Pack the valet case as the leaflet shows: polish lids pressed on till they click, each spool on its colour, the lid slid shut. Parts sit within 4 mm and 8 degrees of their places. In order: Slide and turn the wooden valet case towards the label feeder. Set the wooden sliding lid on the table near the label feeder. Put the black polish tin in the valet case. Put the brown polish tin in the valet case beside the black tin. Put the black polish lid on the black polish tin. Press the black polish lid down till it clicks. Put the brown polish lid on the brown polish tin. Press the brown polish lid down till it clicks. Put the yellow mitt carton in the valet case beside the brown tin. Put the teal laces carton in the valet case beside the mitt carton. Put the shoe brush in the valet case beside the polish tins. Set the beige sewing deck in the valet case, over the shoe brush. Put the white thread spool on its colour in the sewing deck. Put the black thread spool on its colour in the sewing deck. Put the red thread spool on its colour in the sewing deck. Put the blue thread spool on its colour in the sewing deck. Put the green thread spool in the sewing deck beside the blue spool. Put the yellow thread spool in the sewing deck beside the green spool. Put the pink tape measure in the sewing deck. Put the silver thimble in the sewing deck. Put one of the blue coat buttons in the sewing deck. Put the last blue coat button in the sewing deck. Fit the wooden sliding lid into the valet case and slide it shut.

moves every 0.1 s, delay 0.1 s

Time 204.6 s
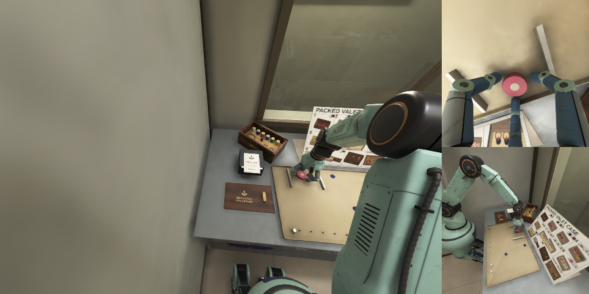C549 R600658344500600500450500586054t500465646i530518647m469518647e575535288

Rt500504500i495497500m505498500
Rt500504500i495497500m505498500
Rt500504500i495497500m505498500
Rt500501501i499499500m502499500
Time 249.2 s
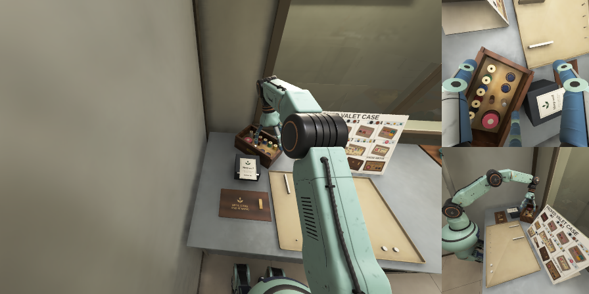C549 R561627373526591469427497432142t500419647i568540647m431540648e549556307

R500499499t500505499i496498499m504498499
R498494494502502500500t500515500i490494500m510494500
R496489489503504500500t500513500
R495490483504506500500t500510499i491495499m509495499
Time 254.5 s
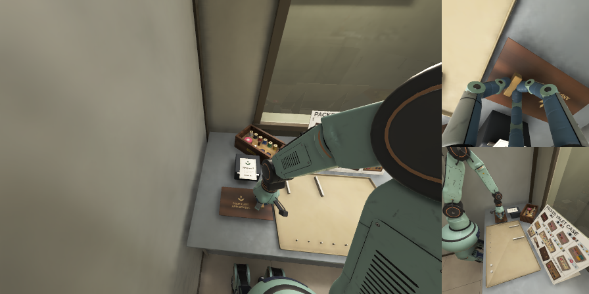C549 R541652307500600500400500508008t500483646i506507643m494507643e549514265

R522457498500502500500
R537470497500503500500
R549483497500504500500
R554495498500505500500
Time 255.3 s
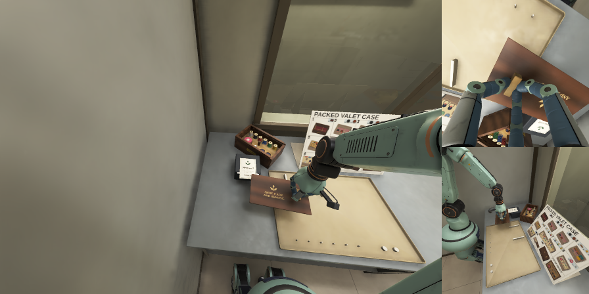C549 R574632308499600500402499521007t500483646i506507643m494507642e556508249

R545501530500517499500
R539501534500518499500
R533501536500518499500
R529500536501518499500
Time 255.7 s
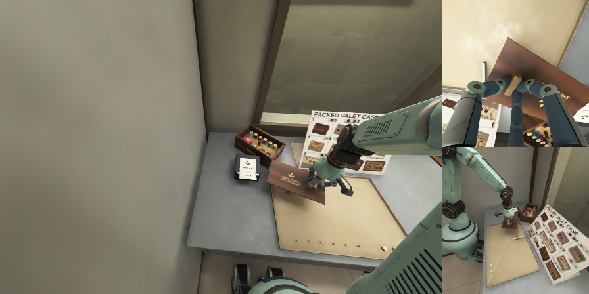C549 R594632320499600500411500545007t500483646i506507643m494507642e564513261

R526502533501517500500
R521504528501515500500
R513508519501509500500
R506510509501504499500
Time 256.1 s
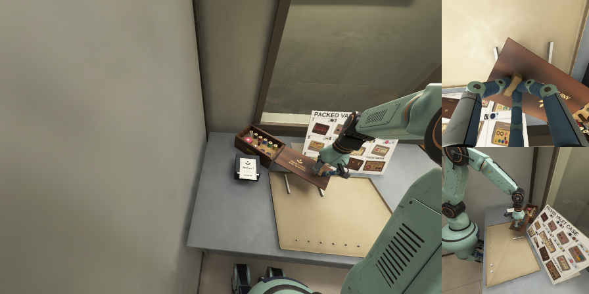C549 R605633334499600500425499566007t500483646i506507643m494507642e571521272

R503507503
hold
hold
hold
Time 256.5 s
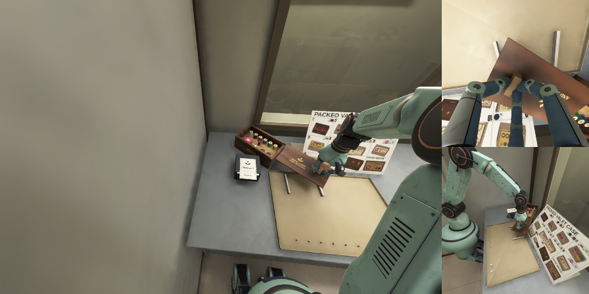C549 R607636337500600501427500569007t500483646i506507643m494507642e573523274

hold
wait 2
R498500500500500501500
R496501501
R496502501500500502500
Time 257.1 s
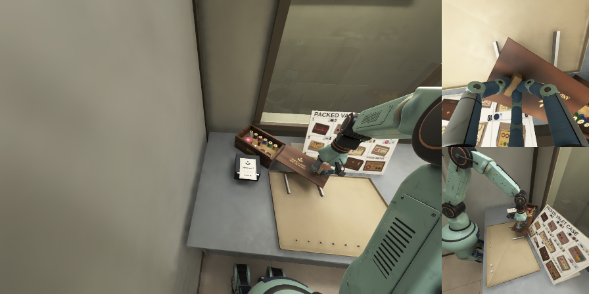C549 R606636336500600501427499569007t500483646i506507643m494507642e573523274

R496501502
R496500504
R495501504
R496502503499500499500
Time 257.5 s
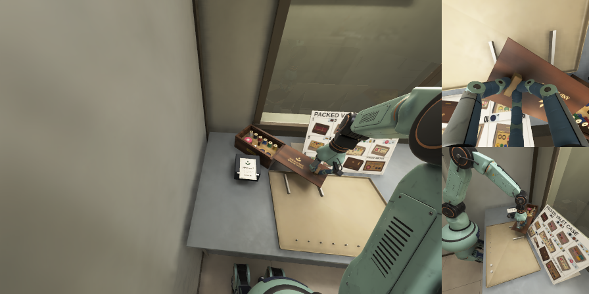C549 R604637338498600501427498569007t500483646i506507643m494507642e573523275

R496502503
R496502504499500499500
R496501504
R496500503
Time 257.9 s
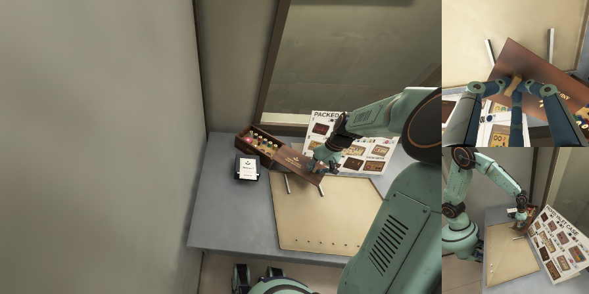C549 R603638339500600499427500569007t500483646i506507643m494507642e572524277

R496500503
R496500504
R496500504
R497500503
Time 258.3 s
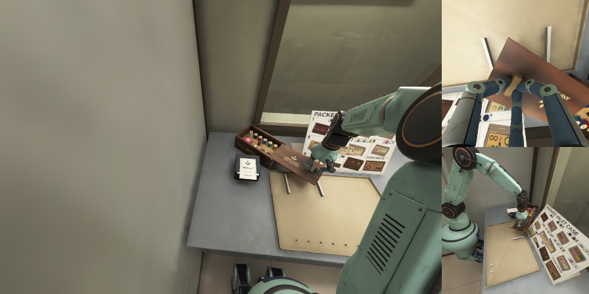C549 R601638341500600499427501568007t500483646i506507643m494507642e571524277

R499500501501500501500
hold
R500499500
hold
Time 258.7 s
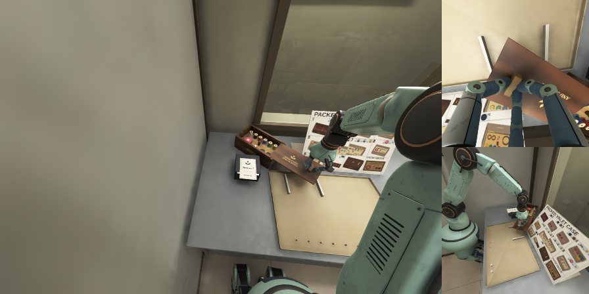C549 R600638341499600500427500569007t500483646i506507643m494507642e571525278

hold
R500500500
R495500505
R486500513
R477501522
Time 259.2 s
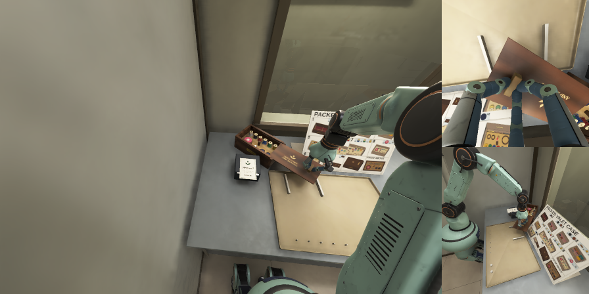C549 R599638342499600500427500569007t500483646i506507643m494507642e571525278

R471501529
R468501531500500501500
R467500532
R466500532
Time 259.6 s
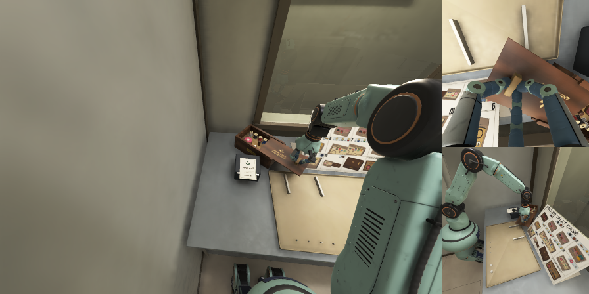C549 R587638354499600499427500569007t500483646i506507643m494507642e567529284

R466501532
R468501530501500501500
R472500527
R477500523
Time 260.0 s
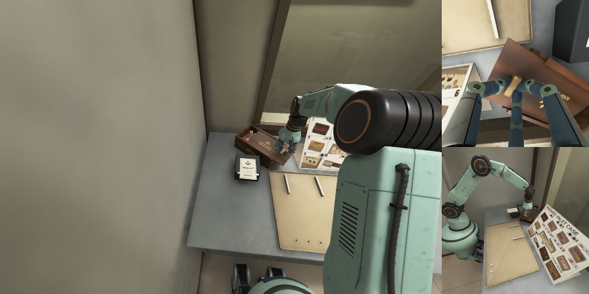C549 R573639368499600499427499569007t500483646i505507643m494507642e562535292

R483501516
R489500511
R493500507
hold
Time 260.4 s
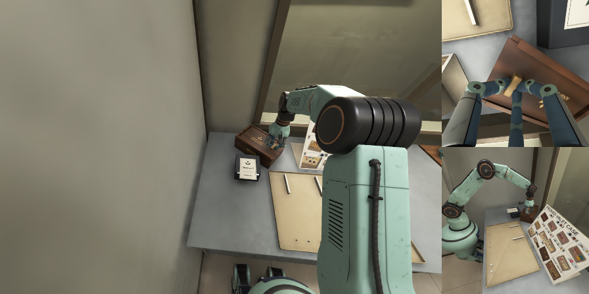C549 R565639375498600500427499569007t500483646i505507643m494507642e559540297

R498500501
hold
hold
R500500500
Ri485488488m515489488
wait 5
Ri486488488m514489488
R500500500500500500500t500515493i490491492m510492492
Rt500504498i498497498m502497498
Rt500499500i503500500m497500500
Rt500497500i505501500m495501500
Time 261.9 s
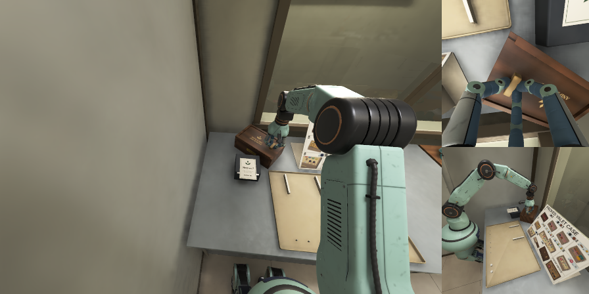C549 R564639376498600500427499569008t500482646i506507643m494507642e559541297

Rt500495500i508503501m492503501
Rt500481500i524511503m477511503
Rt500469500i536518503m465518503
Rt500464500i538520502m462520502
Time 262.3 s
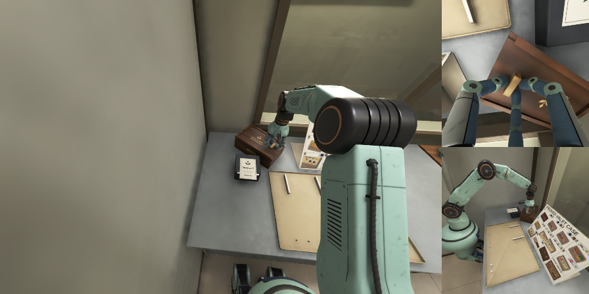C549 R564639376498600500427499569026t500474646i515510644m485510644e559541297

Rt500466500i533518501m467518501
Rt500481500
Rm487507500
Ri508504499m489506499
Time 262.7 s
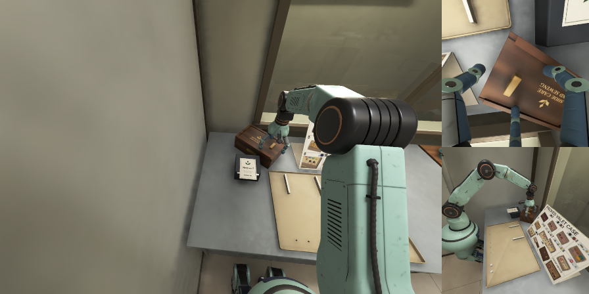C549 R564638376498600500427499569109t500433647i552530647m449530647e559541297

Ri509504499m488506499
Ri510505499m486506498
Ri512505498m485507497
Ri513505497m484507496
Ri515506497m483507496
Ri516506496m481508495
Ri517506496m480508495
Ri519507496m479509494
Ri520507496m477509494
Ri521507495m476509493
Ri522507495m475509493
Ri523508494m474509492
Ri525508493m472510491
Ri526508493m471510491
Ri527509492m470510490
Ri528509492m469510490
Ri530509491m468511489
Ri531509490m467511488
Ri532510490m466511488
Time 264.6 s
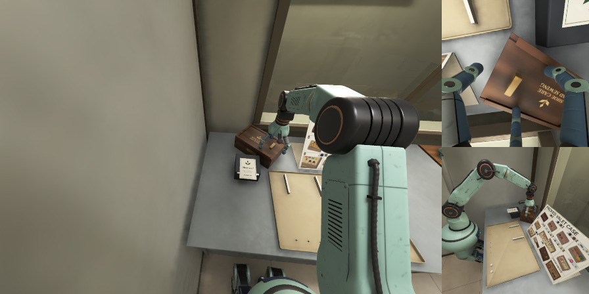C549 R564638376498600500427498569112t500432647i553533647m447533647e559540297

Ri533510489m465511487
Ri534510488m464511487
Ri535511488m463511486
Ri537511487m462512486
Ri537511486m461512485
Ri539511485m460512484
Ri540512485m459512484
Ri540512484m458513483
Ri541512484m457513482
Ri542512483m456513481
Ri543513482
Ri544513482m455513480
Ri544513481m454513480
Ri545513481m454513479
Ri546513480
Rm453513479
Ri547513479m453512479
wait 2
R499502501i547512479
R498497502m453511479
R496493501
R496491499500499500500i500501499m485504492
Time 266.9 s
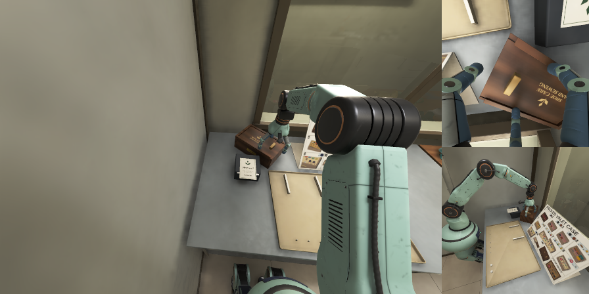C549 R564637376498600501427498568142t500432647i579537641m426536643e558540296

R493491496500498501500i473494512m524495511
R487493493500497502500i469494513m531495513
R483496492501496502500i477495508m527494510
R482498491501495502500t500502499m516497504
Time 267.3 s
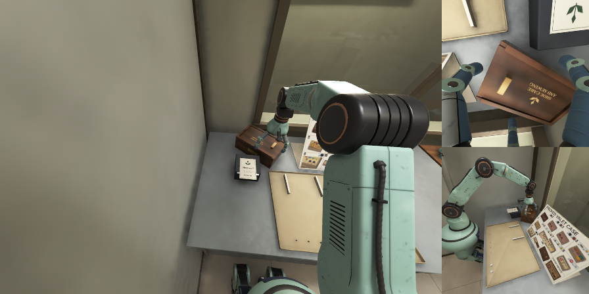C549 R560634374497600501425497566139t500431647i571537643m425537642e557537294

R482499491501495502500t500499500i495499501
R481499491501495503500t500501500m503500501
R480499491501496503500
R481499491501496502500t500501500
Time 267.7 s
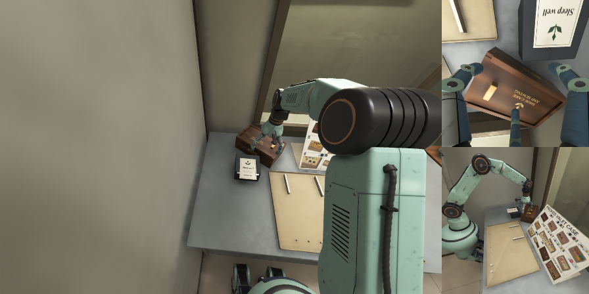C549 R552633370493600502421493561121t500432647i560534646m441534646e555533291

R482499491501496502500t500499500
R484499492501496502500
R487500493500496502500
R490500495500497502500
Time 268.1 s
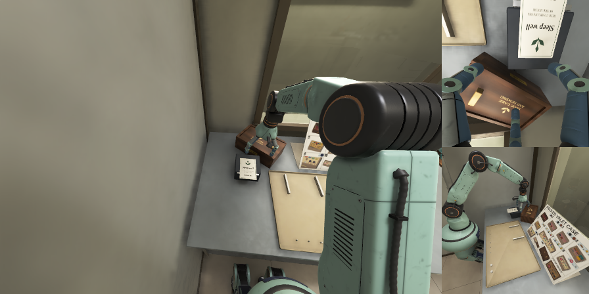C549 R544632366490599503417490555120t500432647i559534647m441534647e552530287

R492500497
hold
R499500499500499500500
hold
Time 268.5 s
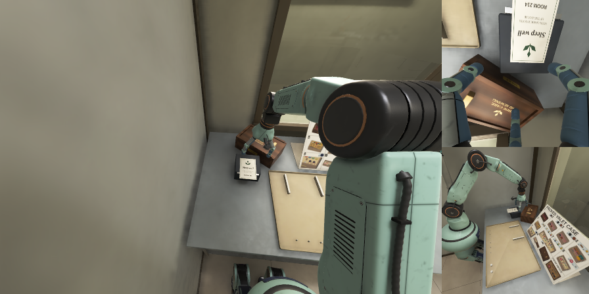C549 R540632365488599503416489553121t500432647i559534647m441534647e551529287

hold
hold
R503504501500498500500
R506509502500496500500
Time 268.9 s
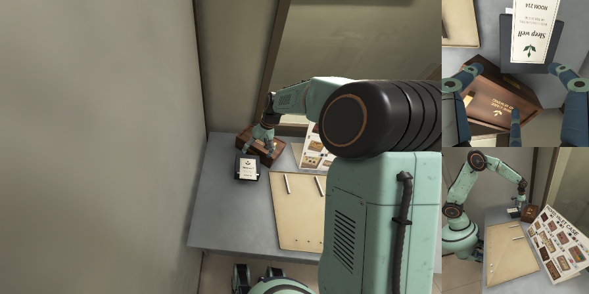C549 R541633365488599503415489552121t500432647i559534647m441534647e551529286

R505513501
R502514500500499500500
R500511500501498500500
R500506500501497500500
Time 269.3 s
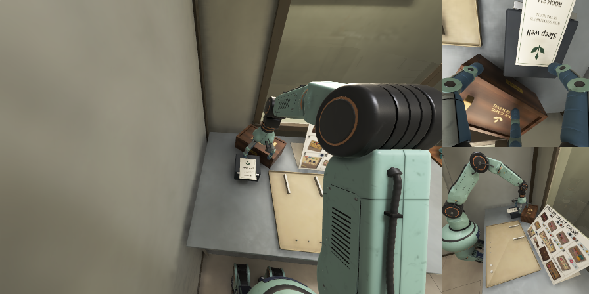C549 R542638365488599503413488549121t500432647i559534647m441534647e552531289

R501502499500496500500
R501501499500495500500
R501500499500495500500
R501500500500495500500
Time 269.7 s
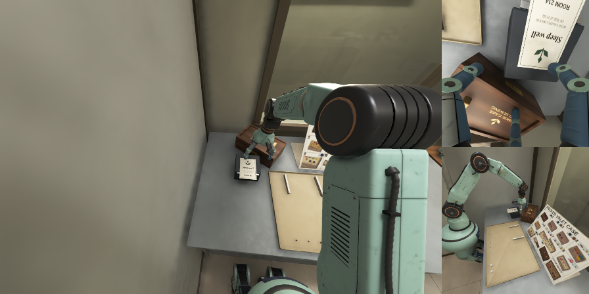C549 R542639365488599502410488543121t500432647i559534647m441534647e552532289

R502500502500495500500
R503500504500494500500
R503500506500493500500
R503500507500493500500
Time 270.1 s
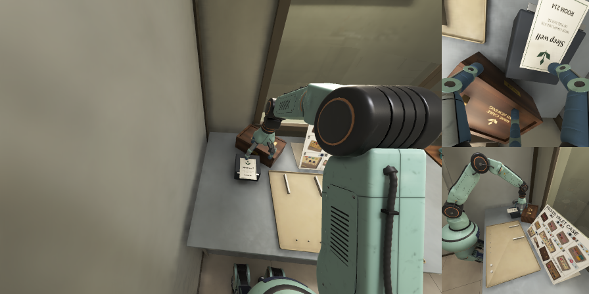C549 R543639365488599501408488537121t500432647i559534647m440534647e552532290

R503500507500492500500
R503500507501492500500m502501500
R503500508501492500500m503501500
R502501508500492500500t500500499
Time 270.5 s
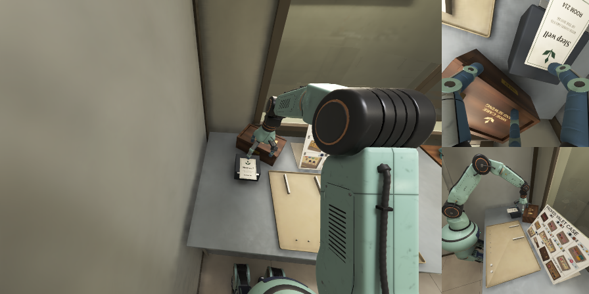C549 R544639367488599500405488528121t500432647i559534647m439533646e553534292

R502501508500492500500m504502500
R502501507500493500500
R502501507501493500500m505502501
R501501506501494500500m505503501
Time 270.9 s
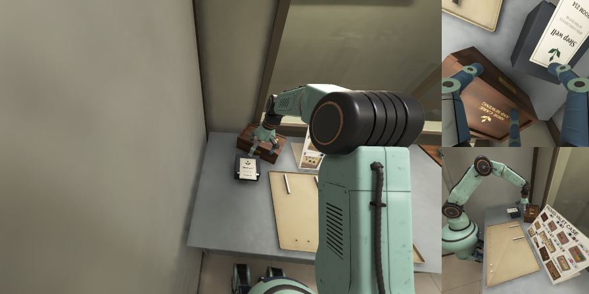C549 R545639370488599499403488521121t500432646i559534647m439533646e553536294

R500501504500495500500
R500501504t500499501m506503501
R500501503500496500500
hold
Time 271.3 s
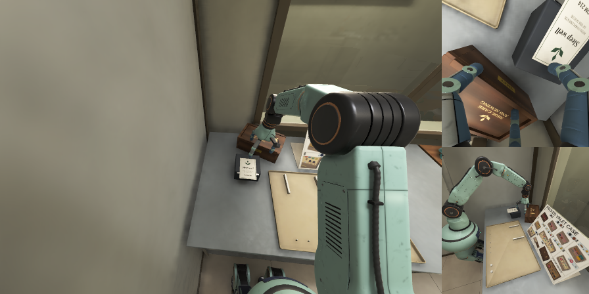C549 R545639371488599499402488518121t500432646i559534647m440533646e553537294

Rm506503501
Rm507503501
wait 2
R498500502500499500500m507502501
R497497501500501500500
R497490499499501500500t500501500
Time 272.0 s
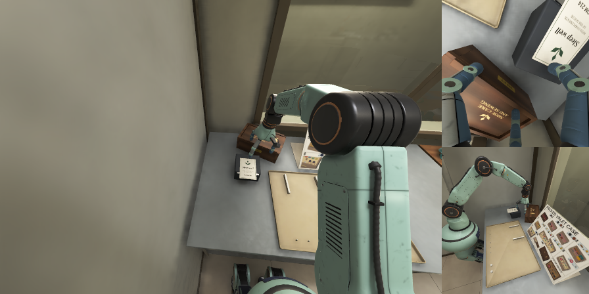C549 R545638371488599500402488518121t500431647i559534647m441536646e553536294

R500484500499501500500m504500501
R510484510501501500500m497498500
R521490520501501500500m495498500
R528496528502501500500m495498499
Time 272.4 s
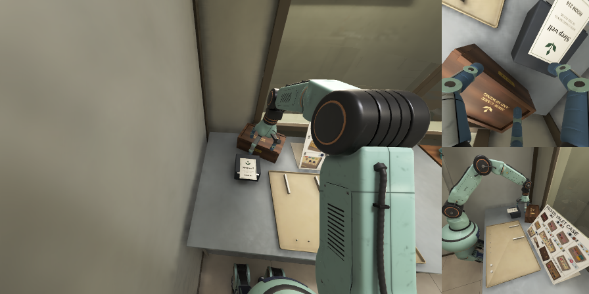C549 R546633372488599500403488521118t500432647i559534647m446536647e554535293

R530500530502501499500
R528501527502502499500
R524504523502502499500
R513509514
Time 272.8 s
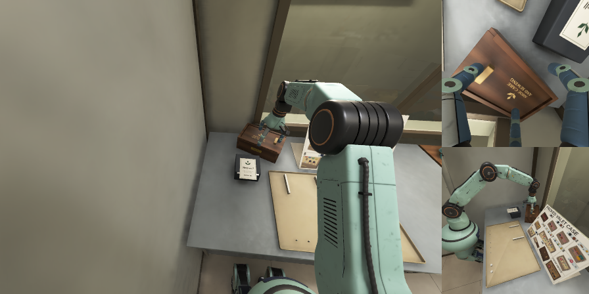C549 R559632384489599502403489523120t500432647i559534647m441534647e559545300

R503513506
R495509504
R492503505
R491501505
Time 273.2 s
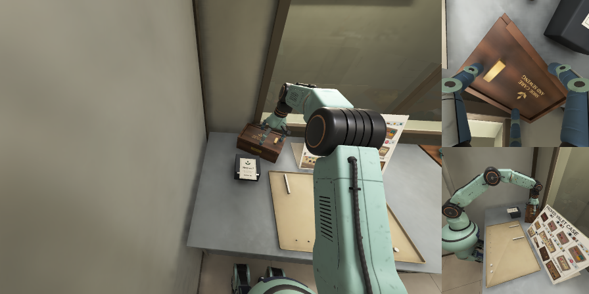C549 R561636389489599503403489523120t500432647i559534647m441534647e560550303

R490501505
R489500506t500501500
R489500506t500505501
Rt500508501
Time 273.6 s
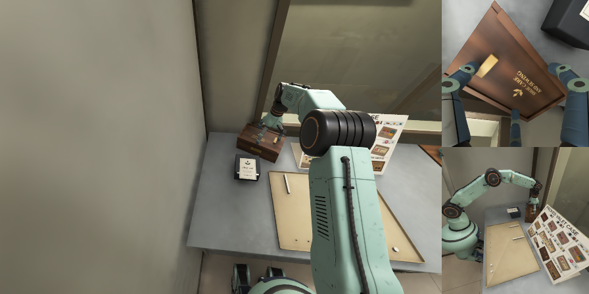C549 R557636391490599503404489524125t500425645i559534647m441534647e558553305

R497500502t500512502
Rt500514502
Rt500515502
Rt500515502
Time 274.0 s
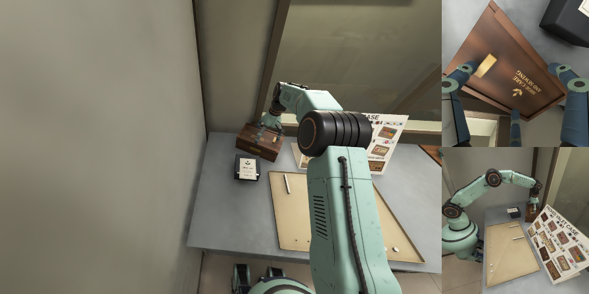C549 R556636392490599503404489524125t500425645i559534647m441534647e558553305

Rt500515502
Rt500514502
Rt500513502
Rt500513502
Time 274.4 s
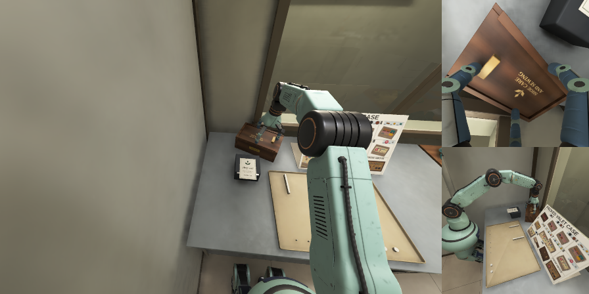C549 R557636392490599504403489524121t500431646i559534647m441534647e558553305

hold
hold
R496500502
R494500503
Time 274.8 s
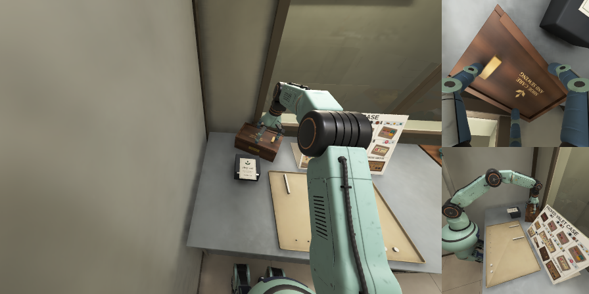C549 R557636392490599504403489524120t500432647i559534647m441534647e558553305

R493500503t500511501
R493500503
R493500503t500511501
R494500503
